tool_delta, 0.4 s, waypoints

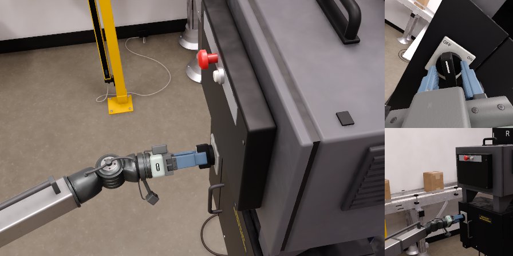R 11 893 666, 98 0 19, 13 -71 -70, 42. Camera 1918, -1 76 65, 100 1 0

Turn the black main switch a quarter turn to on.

R500500508500500500460
